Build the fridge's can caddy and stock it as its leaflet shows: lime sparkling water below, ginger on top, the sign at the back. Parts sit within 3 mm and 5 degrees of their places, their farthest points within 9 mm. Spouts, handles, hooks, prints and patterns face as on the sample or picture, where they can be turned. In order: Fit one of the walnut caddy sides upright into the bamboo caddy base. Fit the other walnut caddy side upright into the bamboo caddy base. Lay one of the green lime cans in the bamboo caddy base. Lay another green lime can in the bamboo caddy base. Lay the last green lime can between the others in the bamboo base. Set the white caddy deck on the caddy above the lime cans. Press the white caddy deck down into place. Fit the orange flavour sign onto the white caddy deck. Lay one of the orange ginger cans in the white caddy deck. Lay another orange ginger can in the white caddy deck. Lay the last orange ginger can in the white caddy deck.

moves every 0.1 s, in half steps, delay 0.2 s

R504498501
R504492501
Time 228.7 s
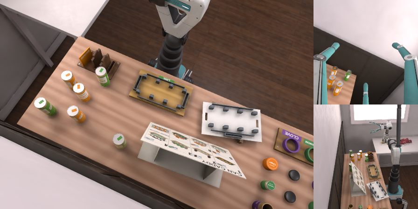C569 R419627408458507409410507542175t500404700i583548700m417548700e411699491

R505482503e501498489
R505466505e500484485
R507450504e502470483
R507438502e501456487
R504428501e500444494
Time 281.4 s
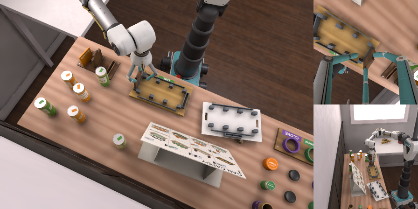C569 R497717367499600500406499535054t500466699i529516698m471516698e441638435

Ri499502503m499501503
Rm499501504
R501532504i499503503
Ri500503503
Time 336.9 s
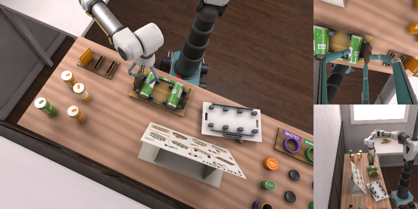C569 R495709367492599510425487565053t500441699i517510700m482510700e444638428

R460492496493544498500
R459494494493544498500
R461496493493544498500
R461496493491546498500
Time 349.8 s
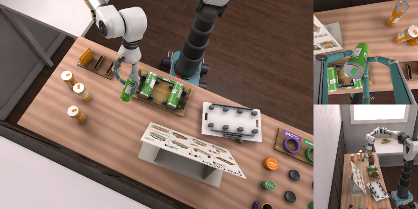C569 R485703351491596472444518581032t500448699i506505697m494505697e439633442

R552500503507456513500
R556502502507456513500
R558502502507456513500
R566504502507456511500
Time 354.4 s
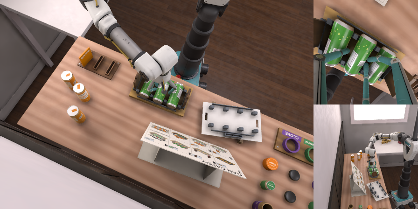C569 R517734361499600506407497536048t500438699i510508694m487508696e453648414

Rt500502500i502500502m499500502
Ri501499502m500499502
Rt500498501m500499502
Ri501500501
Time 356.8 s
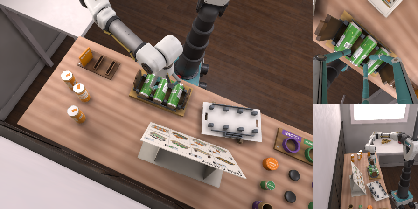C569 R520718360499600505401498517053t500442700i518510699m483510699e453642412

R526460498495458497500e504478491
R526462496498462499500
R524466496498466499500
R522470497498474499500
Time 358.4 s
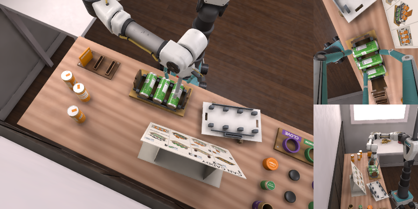C569 R541707351500600501407500464107t500440699i551530700m449529700e465638396

R599502452498454500500t500484500i514508500m485509500
R599500452498454500500t500483500i514508500m485508500
R599500450498454500500t500484500i514508500m486508500
R599502450498452500500t500486500i513507500m488507500
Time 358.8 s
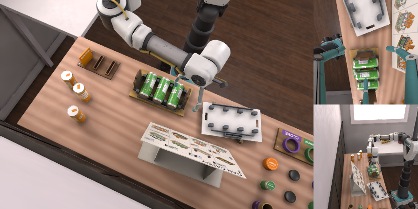C569 R558708342499600501420500440152t500417700i571541700m428541700e480638384

R599502452500452500500t500492500i507504500
R599502452500452498500
R599502452498454499500
R597502453498454499500
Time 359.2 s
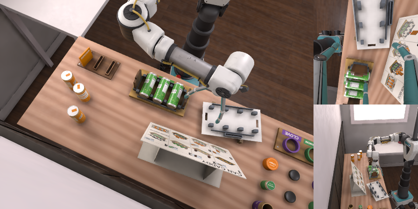C569 R575708333499600501440500420175t500403700i583548700m416548700e497638375

R597504453498452500500
R599508452498452500500
R597514453498454500500
R590528457498460499500
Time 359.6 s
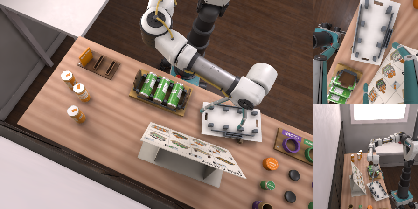C569 R591710324499600500466500406175t500403700i583548700m416548700e515637369

R579542462498468499500
R555548474498480499500
R532542486498490500500
R513528495
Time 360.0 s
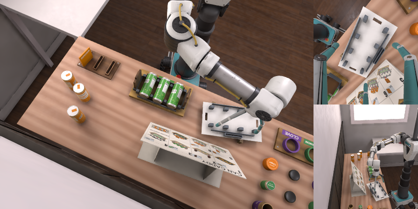C569 R606717317499600500487500401175t500403700i583548700m416548700e532639368

hold
hold
hold
Rt500486494i508505497m491505496
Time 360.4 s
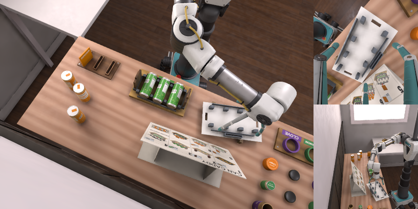C569 R607720316499600500487500401175t500403700i583548700m416548700e534641368

Rt500484493i514508493m486508493
hold
hold
hold
hold
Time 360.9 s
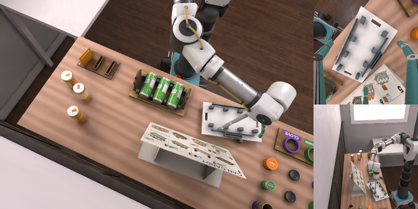C569 R607720316499600500487499401175t500388693i596556693m403556693e534641368

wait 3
R500512502
R500526502
R500540502
R500546502
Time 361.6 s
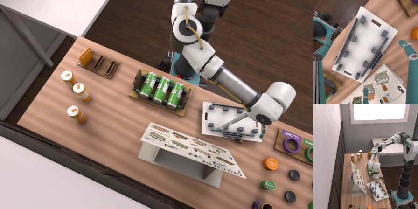C569 R607722316499600500487499401175t500387693i597556693m403556693e534642368

R501550504
R500546502
R503540503500498498500
R502532501
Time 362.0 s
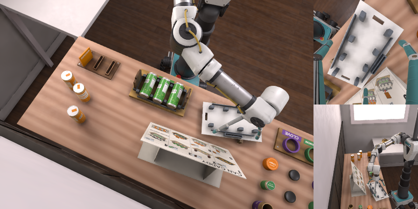C569 R607730316499600500487500401175t500387693i597556693m403556693e535646369

R502520501
hold
hold
hold
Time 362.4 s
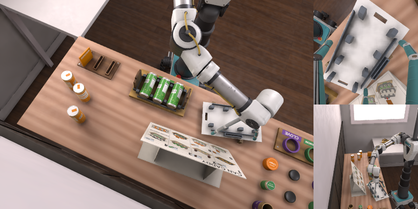C569 R607735316500600500488500401175t500387693i597556693m403556693e535649369

Rt500509504i493496504m507496504
Rt500510504i490494505m510495505
Rt500509503i490494504m509495504
Rt500507502i493496503m506497502
Rt500507501i494497501m505497501
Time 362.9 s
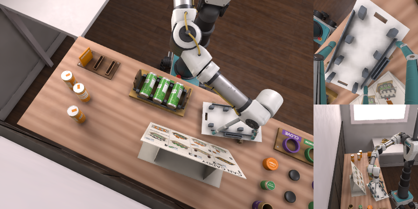C569 R607735316500600500488500401175t500398697i588551697m412551698e535649369

Rt500507501i494497501m505497501
Rt500508502i495497501m505497501
Rt500512503i493494502m505496501
Rt500514503i492492502m505495501
Ri493492502
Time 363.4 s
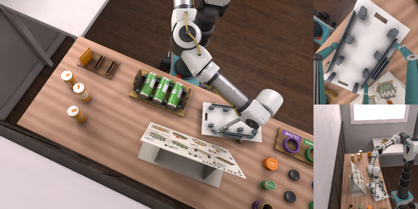C569 R607735316500600500488500401175t500403697i582549698m417549698e535649369

Ri494491502m503494501
Ri495491503
hold
R503494503
R500482502
R500466502
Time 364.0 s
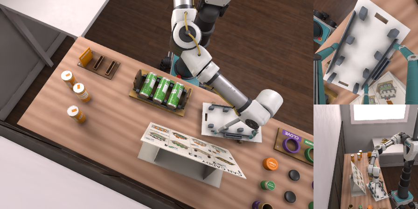C569 R607735316500600500488500401175t500405697i582549698m418549697e535649369

R499444502
R495426505500502502500
R484408510500504500500
R469396516500506500500
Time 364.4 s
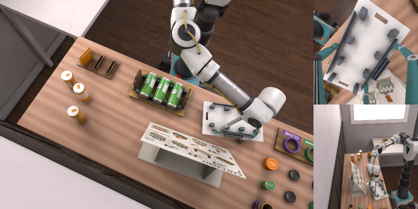C569 R606725317500600499487499401175t500405697i581549698m418549697e533645369

R447396526500508500500
R426404533500508502500
R407424542502510501500
R394442547502510500500
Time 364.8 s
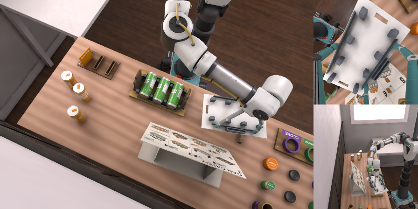C569 R598710320500600499484499401175t500405697i581549698m418549697e522636368

R387464549502510500500
R381476551502510500500
R381490553502508501500
R383498552502510501500
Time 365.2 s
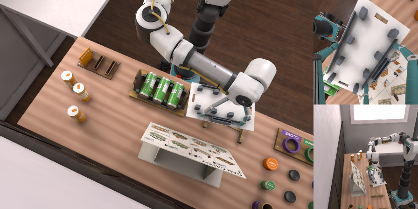C569 R578703328500600499478499403175t500405697i581549698m418549697e501633373

R383504552502510501500
R383506552502510501500
R383508552500510502500
R383510552500510502500
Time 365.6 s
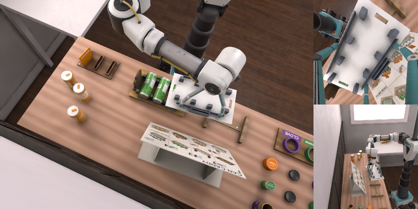C569 R554704338500600499471499404175t500405697i581549698m418549697e481634383

R383510552500508500500
R385510552502508500500
R394508547502506500500
R407506542502506501500
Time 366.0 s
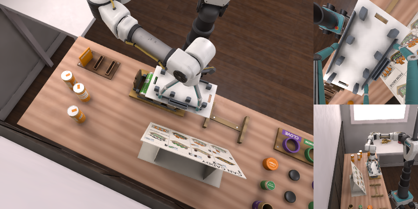C569 R536706345500600499467499406175t500405697i581549698m418549697e463635397

R430502532
R453500524
R475498515
R491498506
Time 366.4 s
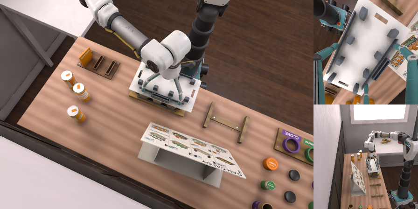C569 R522708351500600499465499406175t500405697i581549698m418549697e454635409

hold
hold
hold
R503504505
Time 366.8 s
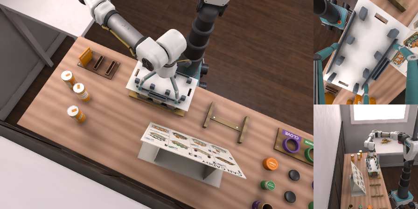C569 R520708352500600500465500406175t500405697i581549698m418549697e453635410

R502514508500502498500
R502518508
R501518506
R503514503
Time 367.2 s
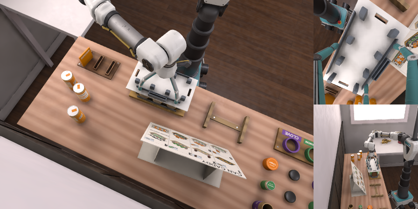C569 R520710352501600499464500407175t500405697i581549698m418549697e453636411

R502516501
R502516501
R502518501
R502520501
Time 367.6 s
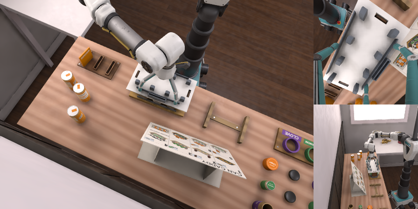C569 R520714353501600499464500407175t500405697i581549698m418549697e453638411

R500518502
R500510502
hold
hold
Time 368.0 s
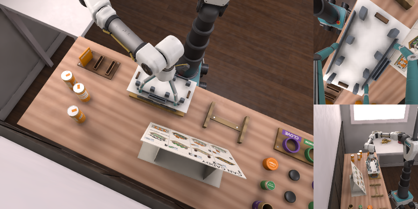C569 R521716352501600499464500407175t500405697i582549698m418550697e453639411

Rt500491497i513507494m487507494
R501506504t500490497i516509492m484509492
Rt500489497i516509492m484509492
R503500503t500495499i505503498m495503498
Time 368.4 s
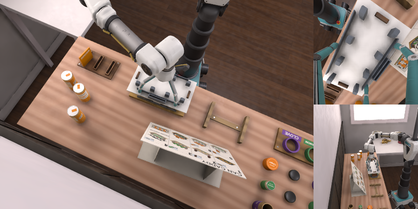C569 R520717353501600500464500407175t500398695i592555693m408555693e453639411

Rt500498501i497497504m503497504
Rt500499501i494496505m506495505
Rt500500501i495496504m505496504
Rt500501501m504496504
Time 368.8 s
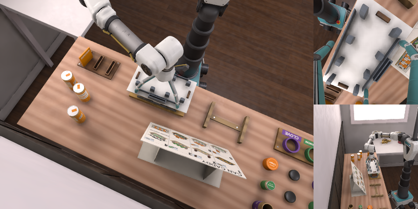C569 R520717353501600500464500407175t500392695i595555694m405556693e453639411

Ri498498502m506495505
Ri497497502m507494505
R502500501i497497502m509493505
Ri497498501m510493505
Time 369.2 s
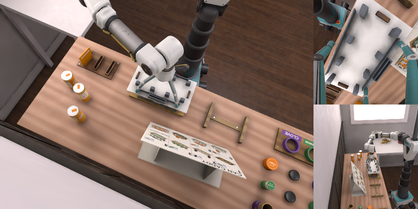C569 R520717353500600499464499407175t500393695i592553696m407554696e453639411

Rm509495504
R505496503i498500500m506497502
R505476503i499502499m503500500
R502454501i501503499m501501499
R500436500i502501499m497503497
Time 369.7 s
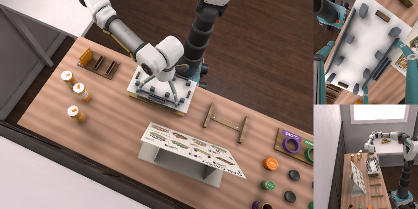C569 R520717353500600499464499407175t500393695i590552696m410552697e453639411

R500436502i502500500m496502498
R502456501m497500500
hold
R502492501
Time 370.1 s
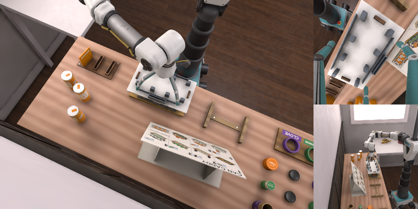C569 R520707353501600499464500407175t500393695i592554695m408554695e453635411

hold
hold
Rt500507502i493495503m507496502
Rt500512504i487492505m512493505
Rt500519507i483490507m517491507
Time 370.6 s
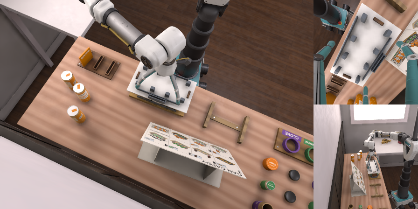C569 R520706353501600499464500407175t500393696i592554695m407553696e453635411

Rt500520506i483490506m517490506
Rt500520505i483490505m517490505
Rt500520504i483490504m517490504
Rt500520503i483490503m517490503
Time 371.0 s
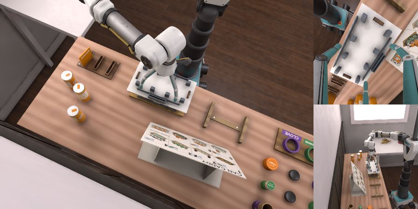C569 R520706353501600499464500407153t500417703i571541703m428541703e453635411

Rt500520502i483490502m518490502
Rt500520501i483490501m518490501
Rt500520500i483490500m517490500
Rt500516499i485491499m516491499
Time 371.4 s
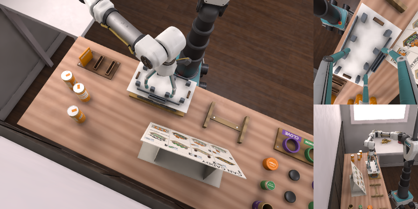C569 R520706353501600499464500407093t500448707i546527707m454527707e453635411

Rt500511498i488493498m512493498
Rt500508498i491495498m509495498
R504498501t500507498i493496498m507496498
R515496500499504502500t500507497i494497497m506496497
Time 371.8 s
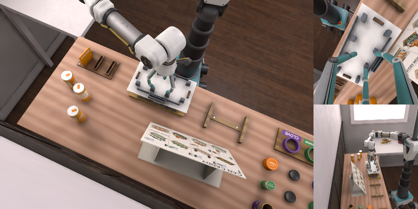C569 R520706353501600499464500407057t500465706i530517706m470517706e453635411

R526494498499512504500t500507497i495497497m505497497
R534492498498520507500t500507497i495497497m505497497
R536492495496528509500t500507497i495497497m505497497
R536492497494534510500t500504498i496498498
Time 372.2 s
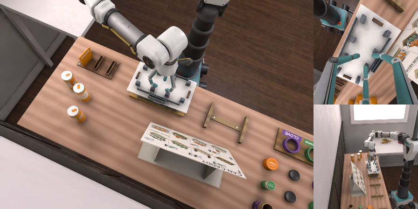C569 R522706352499600499460499408038t500475702i522513702m478512702e455635408

R534492498495538512500t500502499
R534492498495540512500
R534492496495540514500
R534492496495542514500
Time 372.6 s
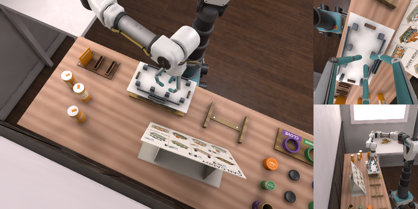C569 R528704351492600497440493420028t500480700i518510700m482510700e460634401

R534492496495542514500e537490460
R536494495495542512500
R534494496495542512500
R536494495493542512500e540484463
